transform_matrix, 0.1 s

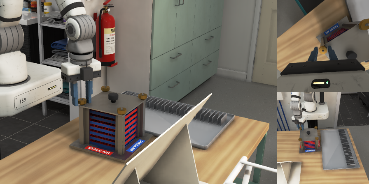R 451 -78 158, 0 0 -100, 45 89 0, 35. Base. Camera 1181 -1059 643, -45 82 -35, 87 49 3
matrix: -0.892 0.451 -0.002 0.451 0.451 0.892 0.002 -0.078 0.003 0.001 -1.000 0.158; gripper: 0.035
base: 0.000 0.000 0.000

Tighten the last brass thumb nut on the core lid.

matrix: -0.768 0.640 -0.002 0.451 0.640 0.768 0.002 -0.078 0.003 0.001 -1.000 0.158; gripper: 0.022
